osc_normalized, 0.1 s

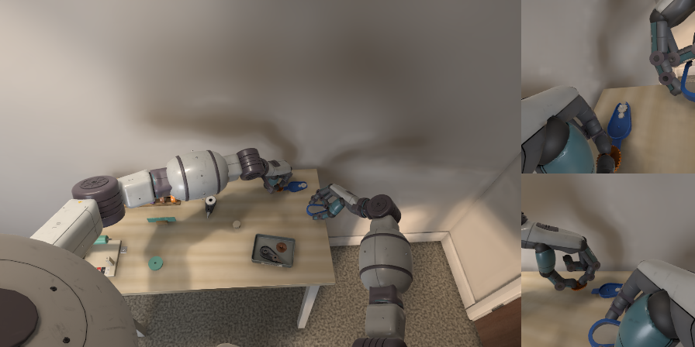R 712 -230 47, -29 66 -70, 92 40 0, 18, tips 24 29 153, 22 87 155, 8 46 85. L 778 -78 34, -2 0 -100, -86 52 1, 0, tips 25 -45 133, 28 -69 135, 9 -56 79. Base. Camera 45 -230 1171, 56 17 -82, 27 -96 -1

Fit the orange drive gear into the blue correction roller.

[0.000, 0.000, 0.000, 0.000, 0.000, 0.000, 0.95, 0.000, 0.000, 0.000, 0.000, 0.000, 0.000, 0.000, 0.000, 0.000, 0.052, -0.046, -0.009, 0.000, 0.000, 0.000, 1.00, 0.000, 0.000, 0.000, 0.000, 0.000, 0.000, 0.000, 0.000, 0.000, 0.000, 0.000, 0.000]
